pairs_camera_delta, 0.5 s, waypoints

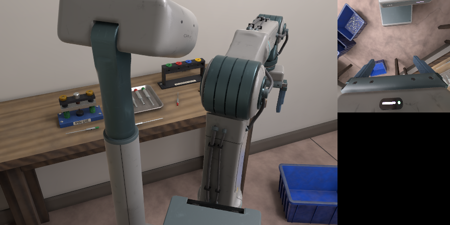R 252 -22 979, 1 83 55, -97 -12 21, 110. Base. Camera 808, -1 -83 -56

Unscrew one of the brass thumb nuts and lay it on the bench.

position x=-1 y=+1 z=-1 rotation rx=+0.1 ry=+0.0 rz=+0.0 | base forward=+26 left=+0 turn_left=-1.0
